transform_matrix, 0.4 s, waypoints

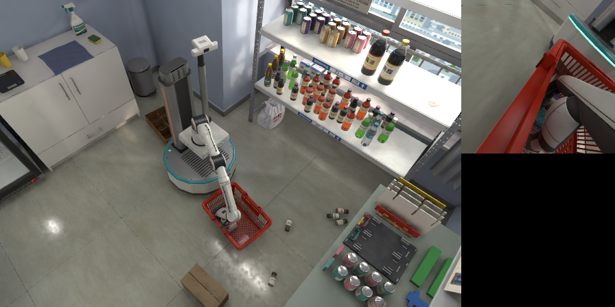R 552 -264 79, 13 -2 -99, -99 9 -13, 82, tips 20 8 177, 33 109 178, 9 113 178, -14 57 94, -30 55 85. Base. Camera 1250 -913 2333, -41 43 -81, 72 70 1
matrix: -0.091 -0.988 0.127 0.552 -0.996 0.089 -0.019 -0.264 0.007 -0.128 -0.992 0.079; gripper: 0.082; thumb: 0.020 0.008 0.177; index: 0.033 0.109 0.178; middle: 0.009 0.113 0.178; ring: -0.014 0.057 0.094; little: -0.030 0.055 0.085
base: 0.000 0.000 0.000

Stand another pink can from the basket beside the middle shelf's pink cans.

matrix: -0.092 -0.992 0.083 0.546 -0.996 0.092 -0.005 -0.256 -0.002 -0.083 -0.997 0.056; gripper: 0.072; thumb: 0.022 0.033 0.176; index: 0.034 0.106 0.178; middle: 0.009 0.111 0.178; ring: -0.014 0.058 0.090; little: -0.030 0.056 0.081
